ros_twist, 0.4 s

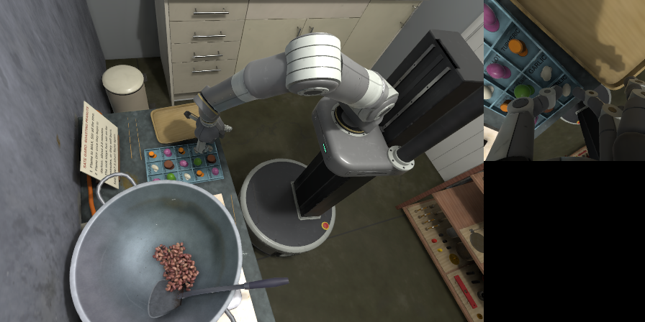R 522 -74 30, -5 -7 -100, -61 -79 8, 18, tips 0 -16 175, 30 111 167, 0 26 178, -30 115 165. Base. Camera 615 505 950, -21 -47 -86, -98 11 18

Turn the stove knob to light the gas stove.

twist: {linear: {x: 0.000, y: -0.001, z: 0.101}, angular: {x: 0.00, y: 0.00, z: 0.00}}
gripper: {position: 0.021}
thumb: {thumb_x: 0.000, thumb_y: -0.014, thumb_z: 0.000}
index: {index_x: 0.000, index_y: 0.029, index_z: -0.022}
middle: {middle_x: 0.000, middle_y: -0.016, middle_z: 0.001}
ring: {ring_x: 0.000, ring_y: 0.019, ring_z: -0.017}
cmd_vel: {linear: {x: 0.000, y: 0.000}, angular: {z: 0.000}}
